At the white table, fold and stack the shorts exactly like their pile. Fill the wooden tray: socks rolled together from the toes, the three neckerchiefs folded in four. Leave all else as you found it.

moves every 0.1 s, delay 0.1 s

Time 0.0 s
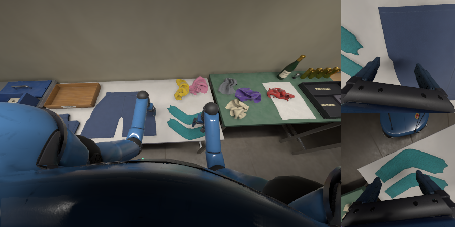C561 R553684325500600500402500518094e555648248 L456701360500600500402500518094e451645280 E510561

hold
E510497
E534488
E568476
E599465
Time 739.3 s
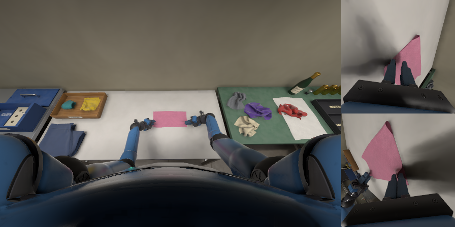C560 R534729355430570514569571486018e563639285 L463729358544572554545431556018e445649257 E500560

R500499500 L500499500
hold
hold
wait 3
R502499500 L499499498
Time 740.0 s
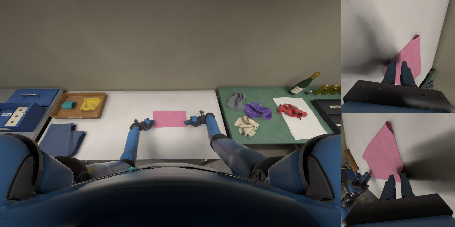C560 R534729355430570514569571486018e563639285 L463729358544572554545431556018e445649257 E500560

R504499500 L497499497
R507499500 L494499495
R509498499 L492498494
R511497499 L491498493
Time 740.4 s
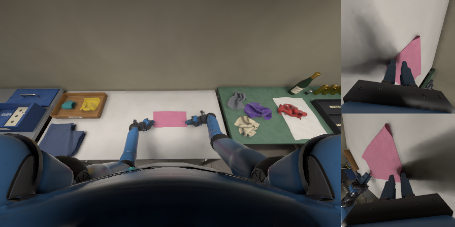C560 R537729355430570514569571486018e564639285 L461729356544572554545430556018e445649255 E500560

R512497499 L491497493
R511497499 L491496494
R510496499501500499500 L492496496500501501503
R508494498505496497500 L493494499499503504500
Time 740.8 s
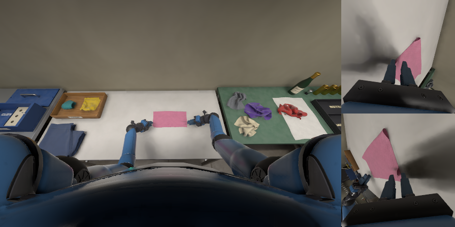C560 R542727355431571514569571487018e565639284 L457727354544572553546431556018e445649252 E500560

R508491498509491494504 L494491501498505506504
R508487496510489493500 L494487503498506507500
R507483495511490493506 L493483504498506507504
R507481495511490493500 L494481504498505508500
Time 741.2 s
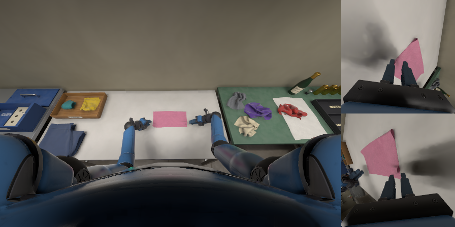C560 R545722353436575515577564507024e563643275 L454722355541578548557437553024e445649253 E500560

R507481494511489493500 L495481505498505508500
R506482494511489493500 L495482505498506507500
R504484495510490493504 L495483505498506507504
R503488497510490493500 L497487504498506507500
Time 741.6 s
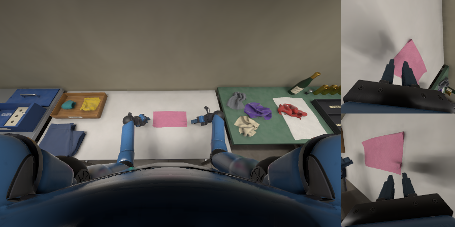C560 R548714351442579518580552529028e561646266 L452714357535583542568446550028e444649255 E500560

R502492498510490494500 L499492502498506507500
R501496499506493496500 L499496501
R500499500502498499500 L500498500499501502500
R500500500 L500500500
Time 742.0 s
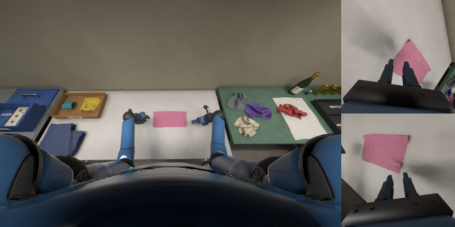C560 R548712351445581520580544542028e560647263 L452711358532587539574452547028e445649257 E500560

hold
R500499500501499500500
R499499500504494497500 L502498502500501501500
R499499499507489494500 L504498503499503502500
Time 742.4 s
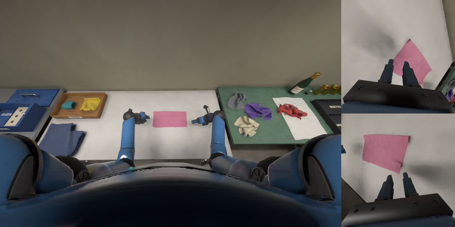C560 R548711351445581520579541546028e560647263 L452711358531587538575453546028e445648257 E500560

R498498498508487493500 L505498503499504502500
R496496498509487493500 L506497503499503503500
R495495498509487494500 L507497504499503503500
R495494498509487494500 L507497504499503503500
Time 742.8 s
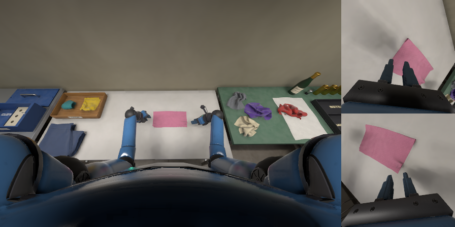C560 R547710350450584521571526565028e559648261 L454710360529589535579457543028e445648260 E500560

R494494498509487493500 L508496504499504503500
R493493497509487493503 L508496505498504503500
R492492497509487494500 L508497505498503502500
R491492497508487494500 L508496506499503502503
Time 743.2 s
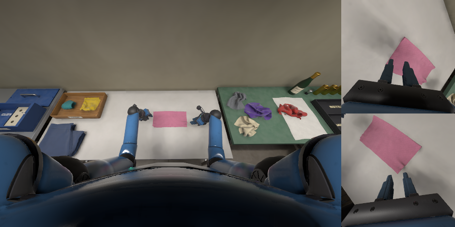C560 R544707349454586523558509581031e557648257 L458709362527591532583461540028e446647264 E500560

R491492496508487493500 L508496505499503503500
R491491496509487493500 L509496506499504503500
R491492496509487494500 L510495506499504503500
R490492497509487494500 L510495506499503503500
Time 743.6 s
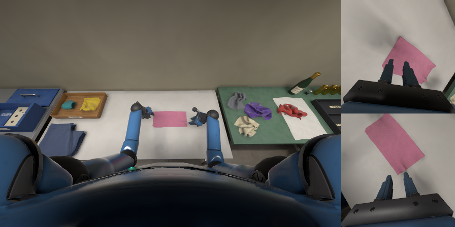C560 R540704347458587526541493591031e556649253 L462707365525592529587465536031e447646268 E500560

R490492498509487493500 L510496506499503502500
R490492497508487493500 L510496507499503502500
R489492497509487494500 L510495507499503503500
R489493498509487494500 L510495507499503503500
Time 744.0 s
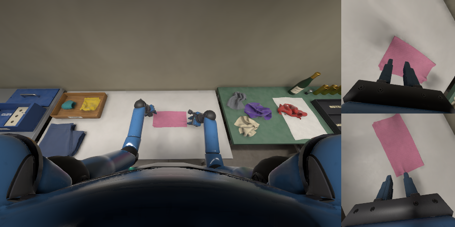C560 R535700346462587530520477595031e555649249 L466705368522594527590470532031e448645272 E500560

R490494498508487494500 L511495506499504503500
R490494498509487493500 L510495507499504503500
R490495499509487493500 L511495507499503503500
R491496499508487493500 L511495507499503503500
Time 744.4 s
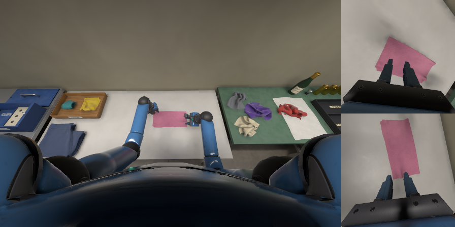C560 R531698345465587534498463593031e554650246 L471703371519595524593474528031e450643277 E500560

R491496500507487492500 L510495506498503502500
R490497500506486490500 L511495507498504502500
R489497501505486489500 L511495507499504503500
R488497501505486489500 L510495507499503503500
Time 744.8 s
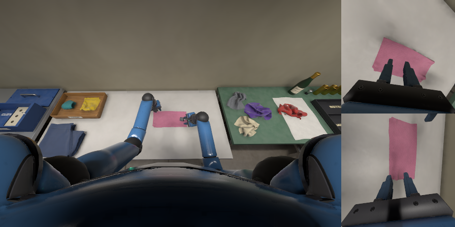C560 R527696346470589535473457586031e554650246 L476701374517596521595479523031e453640283 E500560

R487498501505486489500 L510496506499503503500
R487498501505486489500 L511495507499503503500
R487497502505487489500 L511495506499503503500
R486497502505487489500 L510494507499503502500
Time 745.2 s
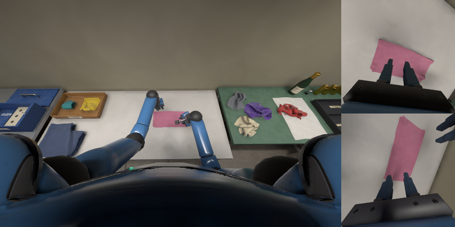C560 R521695346478590537449457575031e553649247 L480699377513597518597483519031e456637288 E500560

R486498502504486489500 L509496506499504502500
R486498502504486489500 L509496506499504503500
R486498502505486489500 L509496506499503503500
R486498502505486490500 L510495506499503503503
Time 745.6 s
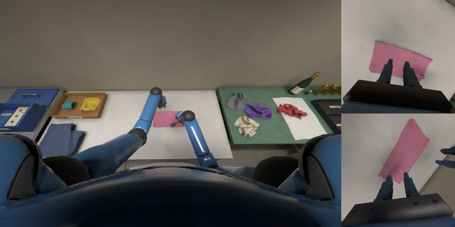C560 R515695347486591539428463558031e552649250 L484698379510598516598487514031e459634292 E500560

R487498502505486490500 L510495506499503503500
R488498502505487489500 L508496505499503503500
R488498502505487489500 L508496505499504502500
R489498502505486489500 L508496505499504502500
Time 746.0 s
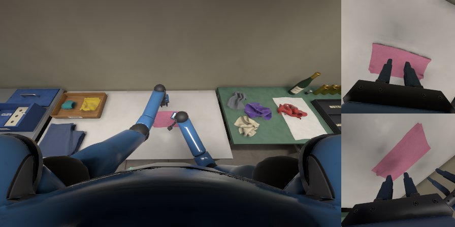C560 R509694348492590544412473539031e550649252 L488696382507599514599492509034e462630297 E500560

R490499501505486489500 L507496505499503503500
R491499501505486489500 L507497504499503503500
R493499501505486489500 L507497504499503503500
R494499501505487489500 L506497504499503503500
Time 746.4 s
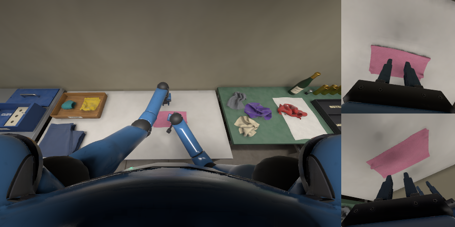C560 R505693349497587549402487517031e549649252 L492695384503599512600496505034e465626301 E500560

R496499501505487489500 L505497503499504503500
R497499500504487490500 L505497503499504502500
R499500500503492494500 L503498502499502501500
hold
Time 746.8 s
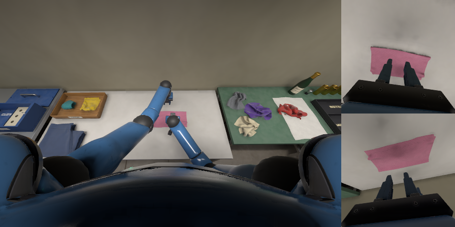C560 R504693349500584554400500500031e549649251 L493694385500599511600500500034e468622304 E500560

hold
hold
R500501499 L500502499
R500506499e500507500 L500507499e500507499
R500514500e500515501 L500514500e500515500
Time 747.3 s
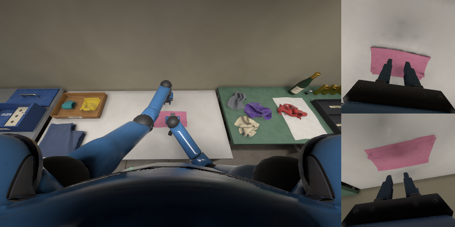C560 R504694349500584555400500500031e549649251 L493694385500599510600500500034e468622305 E500560

R500520500e500520501 L500520500e500520500
R500525501e500520500 L500524501e501519501
R500525500e500520500 L500525500e501519501
R500521500e500520500 L500521500e500520500
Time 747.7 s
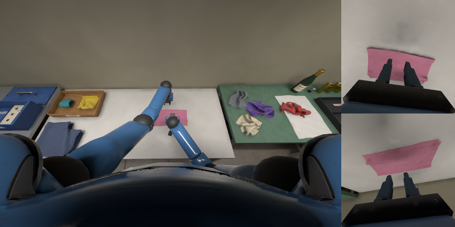C560 R504695349500584555400500500031e549649251 L493696385500599510600500500034e468622305 E500560

R500519499e500520500 L500519500e500521500
R500520499e500521500 L500520499e500521500
R500519500e500521500 L500519499e500521500
R500519500e500520501 L500519500e500521500
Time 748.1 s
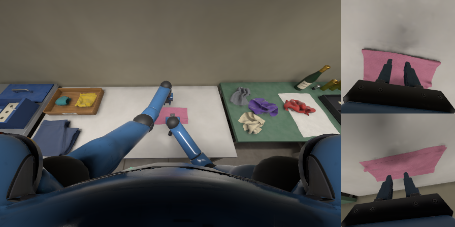C560 R504695349500584555400500500031e549649251 L493696385500599510600500500034e468622305 E500560

R500519500e500520500 L500520500e500520500
R500520500e500520500 L500520500e500520500
R500517500e500520500 L500517500e500521499
R500511500e500518501 L500510500e500519499
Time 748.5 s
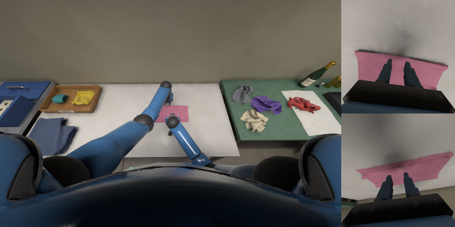C560 R504695349500584555400500500031e549649251 L493695385500599511600500500034e468622305 E500560

hold
L500500500
hold
hold
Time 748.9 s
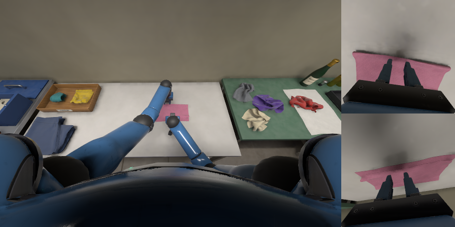C560 R504693349500584555400500500031e549649251 L493694385500599510600500500034e468622304 E500560

hold
R499501500500500500503 L501502500
R498503502 L503503499
R495505503 L505505499
R494507504 L507508499
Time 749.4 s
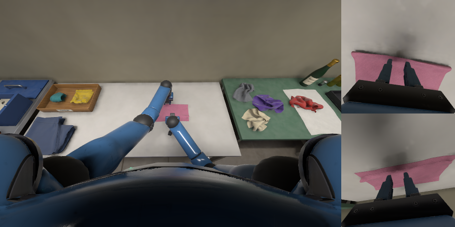C560 R503694350500584555400500500034e548649252 L494695385500599510600500500034e468622305 E500560

R493509505 L508509498
R494509505 L508509499
R494508503 L506508500
R495507502 L505508500
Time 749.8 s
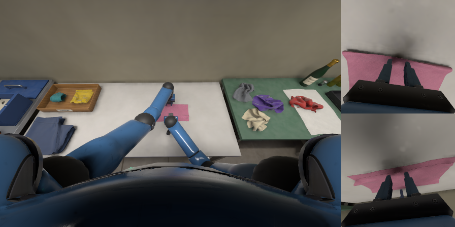C560 R500698352500584555400500500034e546648255 L498699385500599510600500500034e470619306 E500560

R497507501 L503507499
R499506500 L502505499
R499505499 L501505500
R499505499 L501505500
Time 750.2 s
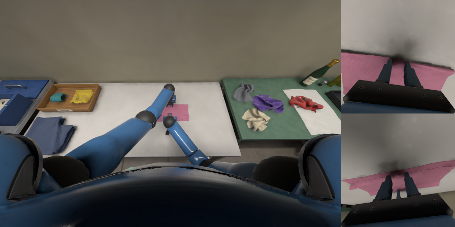C560 R499701352500584555400500500034e546648255 L499702385500599510600500500034e472618308 E500560

R499504500 L500504500
R500504500 L500502500
L500502500
hold
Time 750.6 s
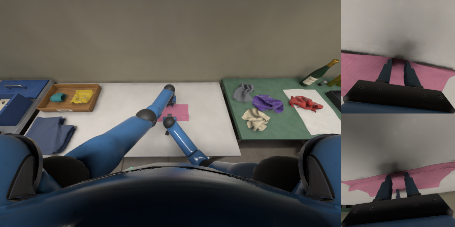C560 R499702353500583555400500500034e545648256 L499703385500599511600500500034e472616309 E500560

hold
R500504500499500500496 L500502500500500500495
hold
hold
hold
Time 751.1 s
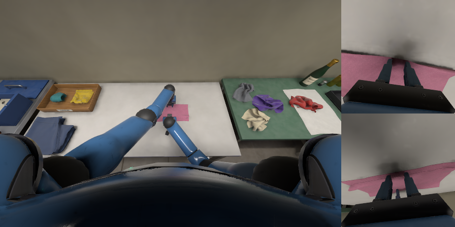C560 R499702353500584555400500500031e545648256 L499703385500599511600500500032e472617309 E500560

hold
hold
R500504500499500500494 L500502500500500500495
hold
hold
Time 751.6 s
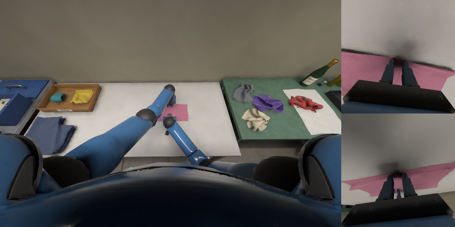C560 R499702353500584555400500500025e545648256 L499703385500599511600500500024e472617309 E500560

hold
R501504500500500500495 L500502500500500500495
hold
hold
hold
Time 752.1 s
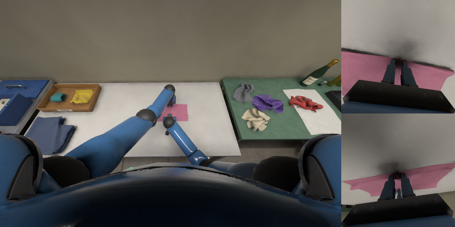C560 R499702353500583555400500500020e545648256 L499703385500599511600500500019e472617309 E500560

R501504500499500500495 L500502500500500500495
hold
hold
hold
R500504499499500500495 L499502500500500500495
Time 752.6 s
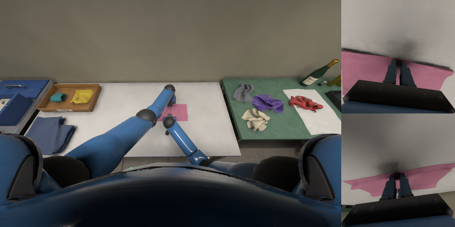C560 R499702353500584555400500500015e545648256 L499703385500599511600500500015e472617309 E500560

hold
hold
L500502500
R501504500
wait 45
R501504500500500499497 L500502500499500500497
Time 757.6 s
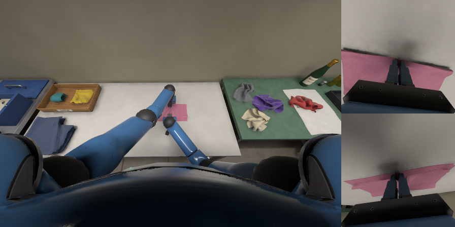C560 R499702353500584555400500500010e545648256 L499703385500599511600500500009e472617309 E500560

hold
R501504500499500500500 L499502500500500500500
L499502500
L499502500500500500503
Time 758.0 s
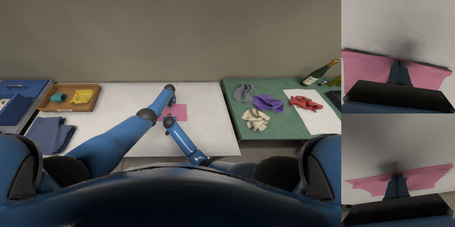C560 R499702353500584555400500500006e545648256 L499703385500599511600500500005e472616309 E500560

hold
L500502500500500500495
R501504499499500500495
hold
hold
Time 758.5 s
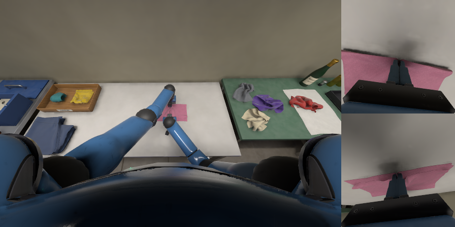C560 R499702353500584555400500500002e545648256 L499703385500599511600500500004e472616309 E500560

hold
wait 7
R501502500499498499500 L499500500500499500500
R501499500499497498500 L498498500500498500500
R502495500500497499500 L498494500500497499500
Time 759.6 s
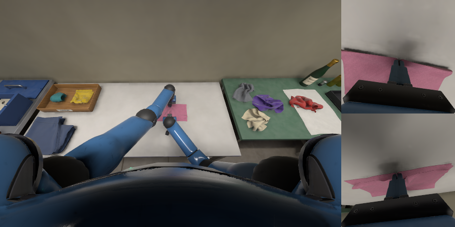C560 R499701353499584554400500498002e545648256 L499703385500599511600500501003e472617308 E500560

R502490500500497499500 L498489500500497499500
R502487499500497499500 L498487500500497499500
R502487499500498499500 L498486500500497499500
R502488500500498499500 L497488499500497499500
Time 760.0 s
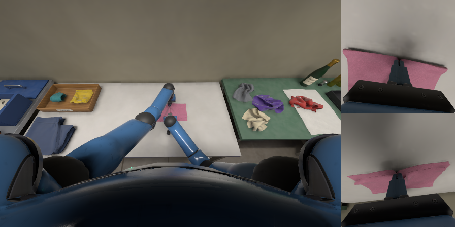C560 R500697352498584554400502494002e546648255 L498698385501599511600498506003e470621305 E500560

R502489500500497499500 L497489499500497499500
R501492500500497499500 L498492500500497499500
R501494500500497499500 L499495500
L500497500500499500500
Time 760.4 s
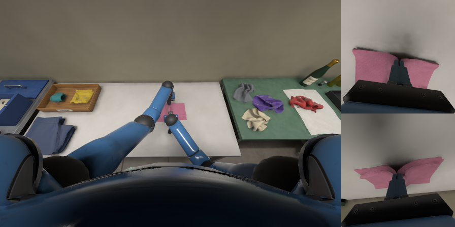C560 R500693352497584554401503490002e547649254 L497694384502599511599497510003e469623304 E500560

R500499500
hold
hold
hold
R500497500501497498500 L499497500500497498500
